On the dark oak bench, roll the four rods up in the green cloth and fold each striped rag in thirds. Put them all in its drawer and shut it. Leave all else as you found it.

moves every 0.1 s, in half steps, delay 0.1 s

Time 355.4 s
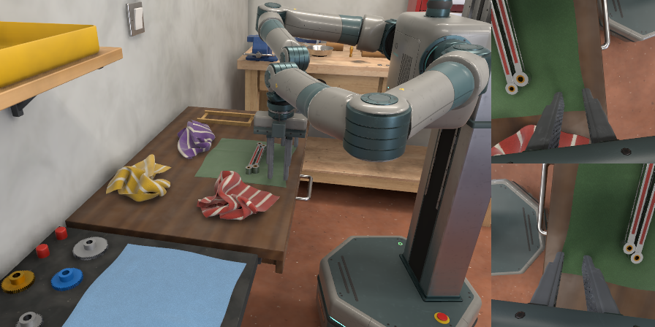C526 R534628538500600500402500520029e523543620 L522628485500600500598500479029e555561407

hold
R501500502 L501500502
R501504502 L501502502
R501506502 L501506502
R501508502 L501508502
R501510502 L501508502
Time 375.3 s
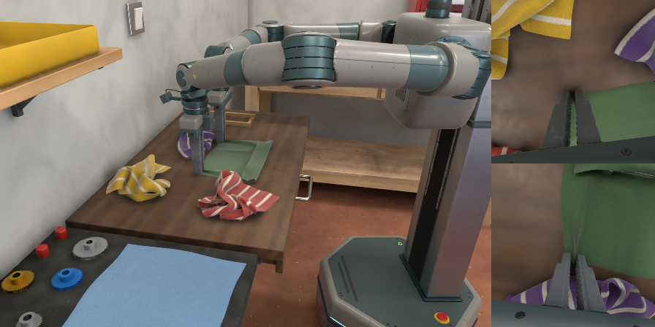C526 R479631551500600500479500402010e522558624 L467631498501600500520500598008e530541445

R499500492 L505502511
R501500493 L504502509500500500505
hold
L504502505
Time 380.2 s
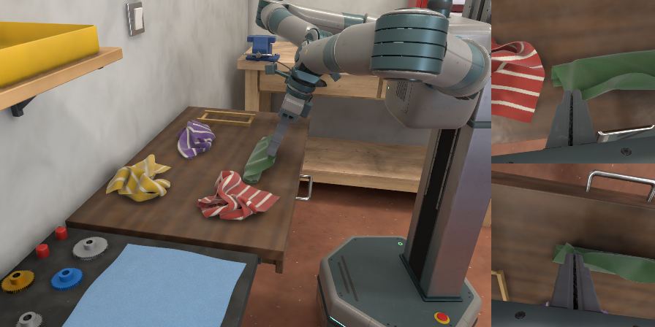C526 R528614539465594508480500402002e522539612 L517614489466594508520499598001e562529405

R517532499500500506500 L515532500500500506500
R513532499 L511530500500500506500
R509532501500500504500 L509532501
R504532500500500506500 L505530502500500504500
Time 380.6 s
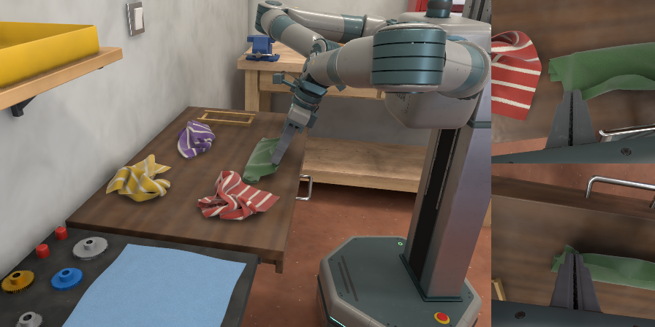C526 R530619538463592508480500402002e522541609 L519619489463593508520499598001e562533405

R503532501 L503532503502500506500
R503532501500500504500 L503530503e496522500
R502528504502500504500e498514494 L503528501502502504500
R502522504 L503520501500500504500
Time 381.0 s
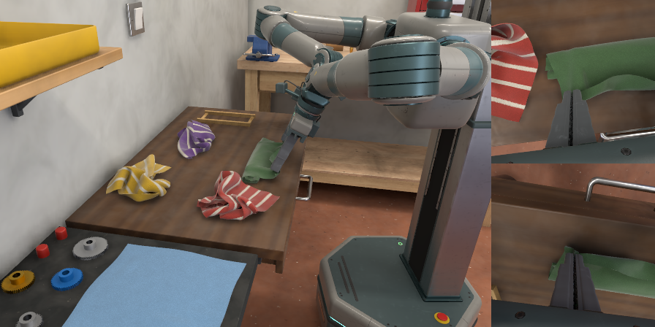C526 R530625538460591508479500402002e521546607 L519625489460591509520499598001e561537404

R501512502 L503512501
hold
R503500501
hold
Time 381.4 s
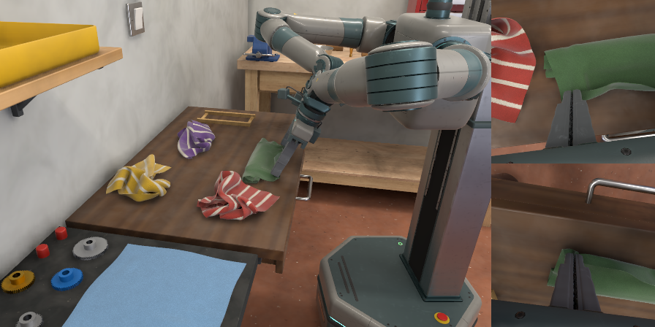C526 R530628538459591509480500402002e521546606 L520628489459591509520500598001e561539404

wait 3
L501500502
R502500504 L502500499
R503502507 L501500497
R504502509499500503510 L500500496500500500510
R505500511499500503507 L500500494500500500507
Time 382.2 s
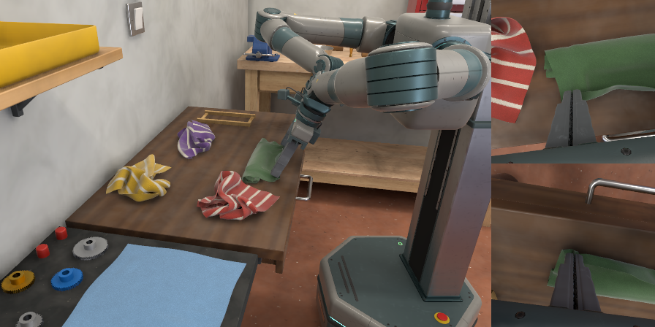C526 R530628539459591509480500402002e521547606 L520628489459591509520500598001e561539404

R505498511500500500506 L501500491500500500503
R505498513500500500500 L502498488
R507498512500500500509 L503498488500500500507
R510498513 L503496488
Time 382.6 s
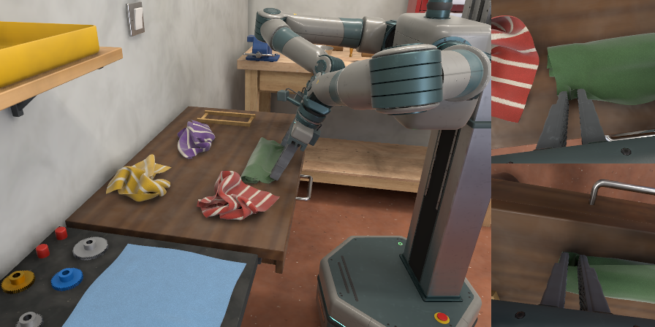C526 R531628541459591509480500402023e521547608 L519628487459591509520500598023e563540402

R510496513500500500507 L504496490500500500507
R509496511 L505496491
R508494508 L508494492
R510488504 L509486496
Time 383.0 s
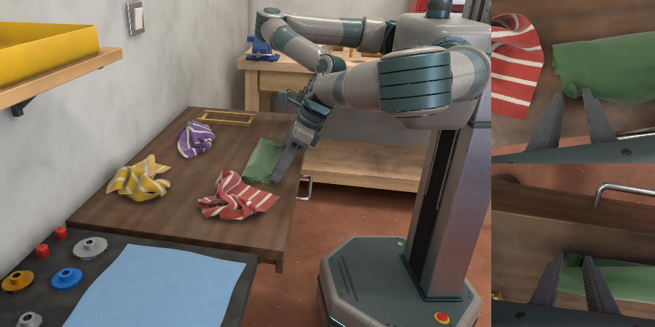C526 R532628542459591509480500402030e521547609 L520628485459591509520499598030e565540401

R513478501 L512476497
R515470500 L513470499
R514468498 L513468499
R511476500 L509474501
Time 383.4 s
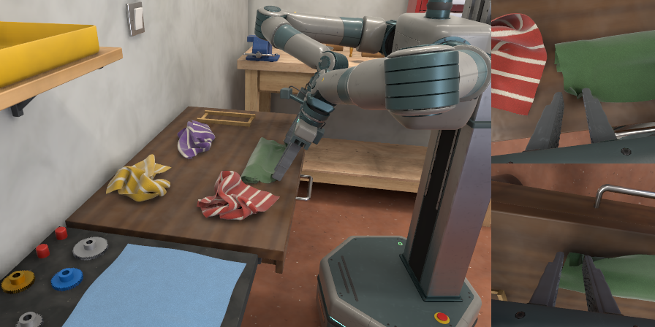C526 R534624542459591509480500402030e522544608 L521624484459591509520499598030e568538399

hold
hold
R501496502
L503498501
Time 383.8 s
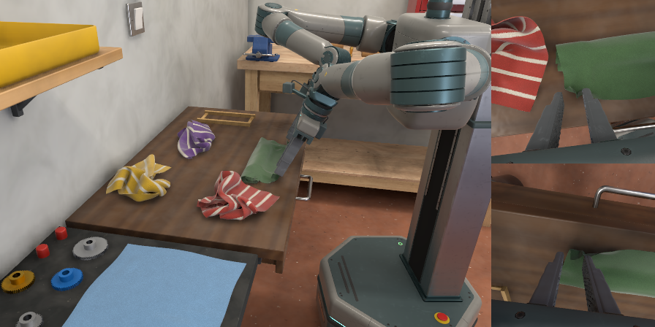C526 R535622542459591509480500402030e522543608 L522622484459591509520499598030e568537399

hold
R501494502497502499500 L501494497497502499500
R498488501497508497500 L499486492497506497500e508482499
R493480499493514494500 L496476486493510494500e513474495
R490472498490518491500 L493466479492516492500
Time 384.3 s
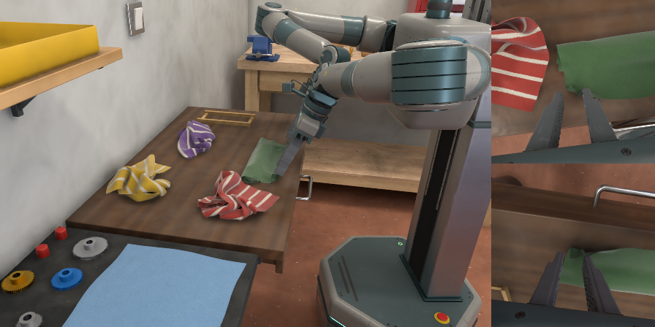C526 R534621542459591508478499402030e522542609 L522622483460591509521500598030e569536399

R488468497486524488500 L491458473489520489500
R488466497486526487500 L489452470488522488500
R485468495486530487500 L491450467487524486500
R485474495486530488500 L491450467487526486500
